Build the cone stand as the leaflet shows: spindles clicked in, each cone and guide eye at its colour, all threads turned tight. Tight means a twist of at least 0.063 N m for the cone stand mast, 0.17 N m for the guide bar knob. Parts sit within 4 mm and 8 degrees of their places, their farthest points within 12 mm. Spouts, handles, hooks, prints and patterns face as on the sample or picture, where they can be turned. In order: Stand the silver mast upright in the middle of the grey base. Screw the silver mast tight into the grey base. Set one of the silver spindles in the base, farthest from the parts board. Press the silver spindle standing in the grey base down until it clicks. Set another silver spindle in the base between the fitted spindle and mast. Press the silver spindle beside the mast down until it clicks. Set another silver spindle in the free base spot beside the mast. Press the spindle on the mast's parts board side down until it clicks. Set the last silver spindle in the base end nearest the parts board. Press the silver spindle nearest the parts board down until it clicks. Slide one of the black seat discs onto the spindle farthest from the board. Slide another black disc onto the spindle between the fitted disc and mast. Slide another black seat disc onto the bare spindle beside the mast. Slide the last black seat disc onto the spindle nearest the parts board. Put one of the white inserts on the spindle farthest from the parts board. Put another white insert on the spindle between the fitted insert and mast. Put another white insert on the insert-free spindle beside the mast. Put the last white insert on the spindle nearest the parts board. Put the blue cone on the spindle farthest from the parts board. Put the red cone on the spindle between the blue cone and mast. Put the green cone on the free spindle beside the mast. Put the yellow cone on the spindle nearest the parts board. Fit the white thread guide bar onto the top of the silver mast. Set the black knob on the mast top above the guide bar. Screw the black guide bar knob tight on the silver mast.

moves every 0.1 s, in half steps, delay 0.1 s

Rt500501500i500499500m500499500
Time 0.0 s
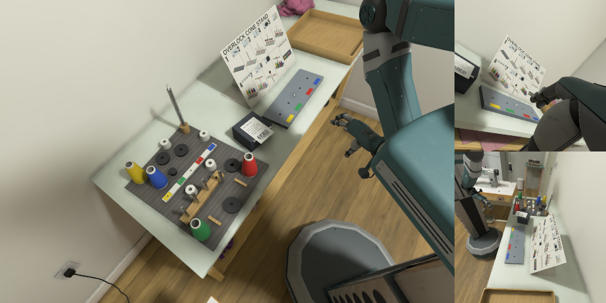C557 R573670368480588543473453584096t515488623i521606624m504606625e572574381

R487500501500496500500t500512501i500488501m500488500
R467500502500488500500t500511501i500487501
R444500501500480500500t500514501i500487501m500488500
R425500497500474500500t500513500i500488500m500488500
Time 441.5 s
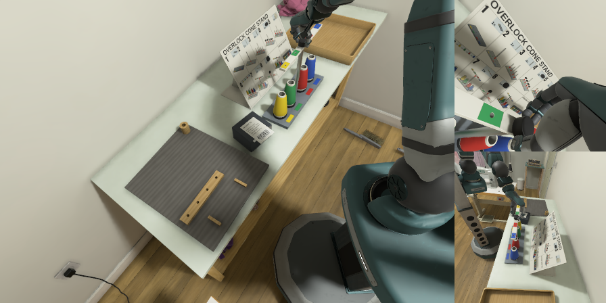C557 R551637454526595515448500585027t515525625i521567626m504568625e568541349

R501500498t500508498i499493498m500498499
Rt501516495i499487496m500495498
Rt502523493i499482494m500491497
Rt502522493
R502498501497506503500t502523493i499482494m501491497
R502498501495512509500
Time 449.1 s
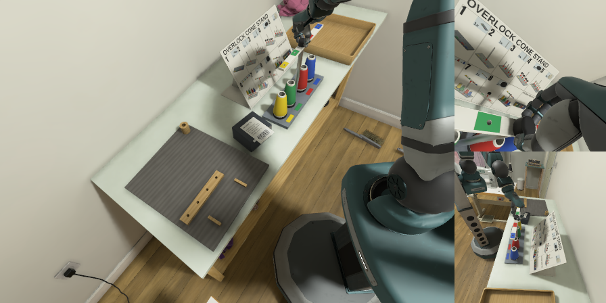C557 R551638454515599505465500594022t513528624i522566625m504566625e569542350

R506496502495528519500t506521493
R506496500497528520500
R506496500497528520500
R506496500499528520500t510521494i498489497
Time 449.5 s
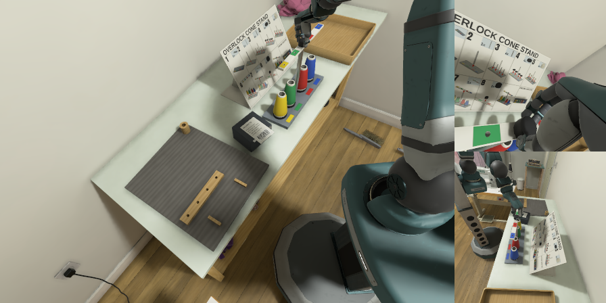C557 R551638454501600500485500599021t510529623i522565625m504566625e569542350

R508496500499528520500
R509496498501528521500t513521494
R509496498501528521500
R509498498503526519500t515521493
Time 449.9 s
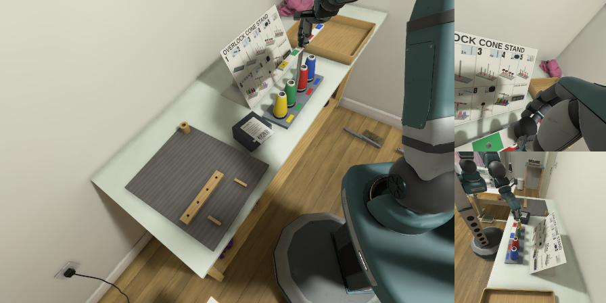C557 R551638454486599501505500600021t508529623i522565625m504566625e570541350

R509498498504524518500
R507498498502520515500
R507498498501514511500t517521493i498487496
R507500498500508506500
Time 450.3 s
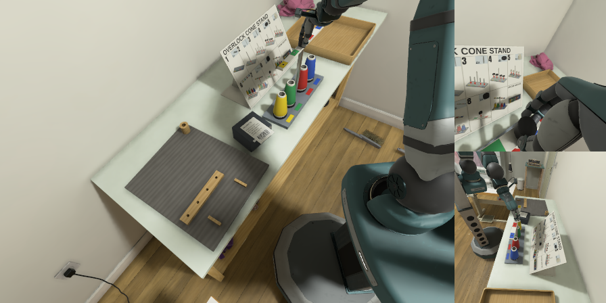C557 R551637455474596506522500598022t508529623i522566625m504566625e571540348

hold
Rt518522493i499486495
hold
Rt513517496i499489497m500493498
R502500499499498498500t504506499i499496499m500497499
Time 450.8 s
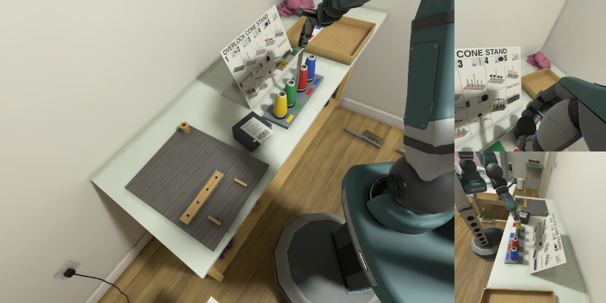C557 R551637454472596508524499597023t510528624i522566625m505566625e571540348

R502500499497494495500t499499500i500501500m500501500
R502500499498494493500i500501500m500501500
R502500499498494493500
R502500501499496496500t499499500i500501500m500501500
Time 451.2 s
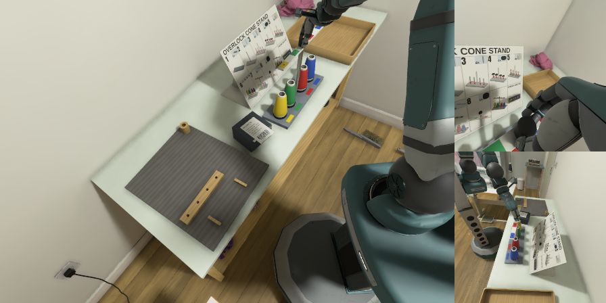C557 R551637454475597505520500598027t509527624i522569626m504568626e571540348

Rt500494500i499506500m500506500
Rt503490500i499509500m500509500
Rt505492500i499506499
Rt505496500i500502499m500503499
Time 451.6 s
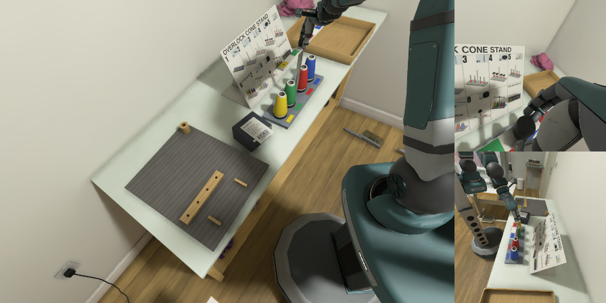C557 R552637454476597505519500598040t511520624i521575626m504575626e571540349

Ri500499500
Rt502501500m500499500
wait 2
R500480500
R501458498
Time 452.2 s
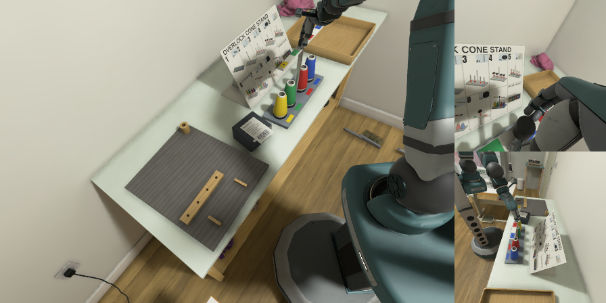C557 R552637454476597505519500598042t515518624i521575626m504576625e571540349

R505440495501498498500
R511432489
R525436478500498494500
R538450467498496491500t500494501i500506500m500506500
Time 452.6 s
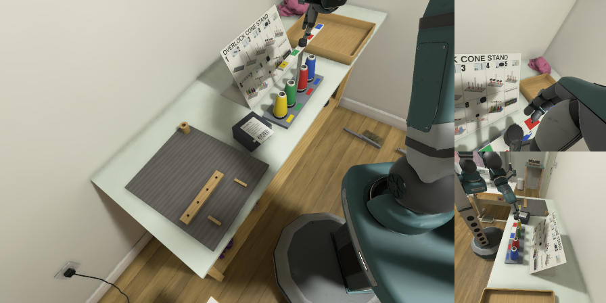C557 R553626453477597505518499598042t515519624i521575626m504576625e572537343

R554466452497494487500t500483501i500517500m500516500
R568478439498492485500t500484500
R574492433498492483500
R576500433496492482500
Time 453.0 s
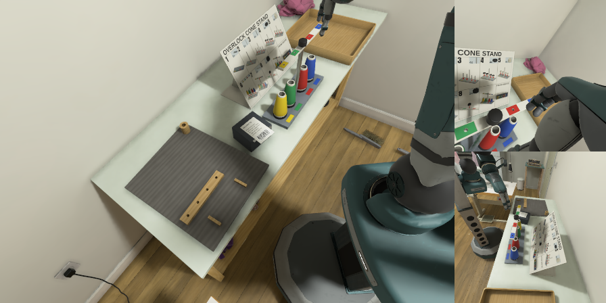C557 R564618443486599503514499599068t515506625i521589626m504589626e575531332

R569504442496494484500
R560504452495496486500
R545504462496496491500
R532502473498498493500
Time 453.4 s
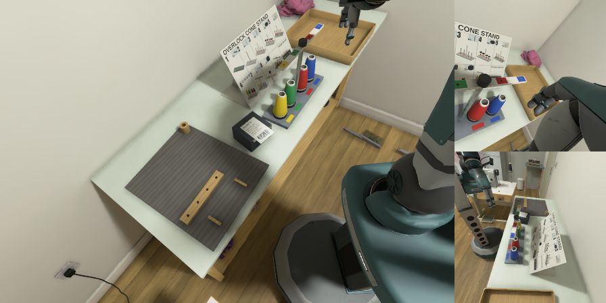C557 R579618430497600501509499600075t515502624i521592626m504591625e578527322

R518502486
R509500496
hold
hold
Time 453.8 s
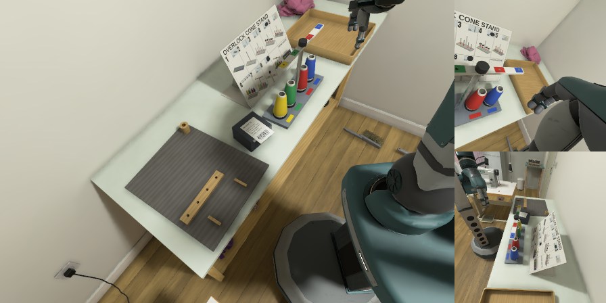C557 R583619427500600500508500600075t515502624i521592626m504592625e578527319

R500500500
hold
hold
hold
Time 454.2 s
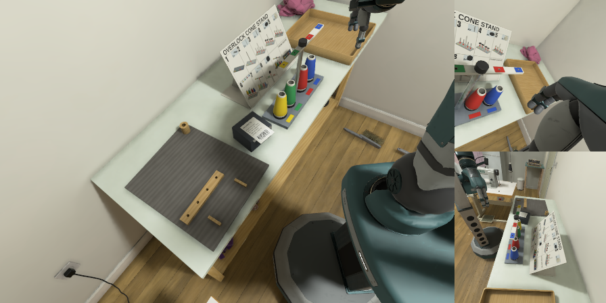C557 R583618427500600500508500600075t515502624i521592626m504592625e578527319

hold
hold
hold
hold
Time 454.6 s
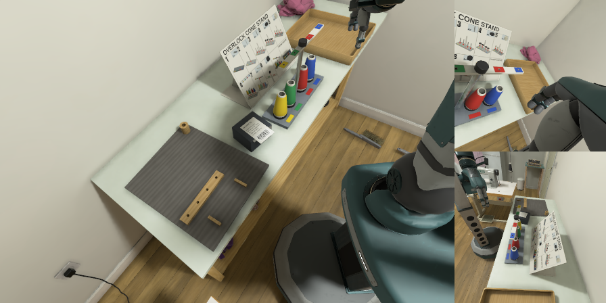C557 R583618427500600500508500600075t515502624i521592626m504592625e578527319

done
